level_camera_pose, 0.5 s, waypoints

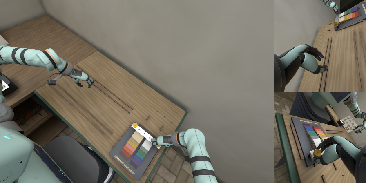R 191 679 98, 0 100 0, -99 0 14, 23, tips 12 22 104, 19 60 105, 5 57 106. L -211 578 366, 0 100 0, -99 0 -12, 25, tips 13 -21 104, 20 -58 105, 5 -58 105. Base. Camera 1599, 10 85 51, 99 -11 0
R548670274500600500401500514023t500500500i500500500m500500500 L447645341500600500401500488025t500500500i500500500m500500500 B500500500

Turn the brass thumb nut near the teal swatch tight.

R548670274500600500401500514038t500492500i500504501m500509500 L447645342500600500401500487025i501500500
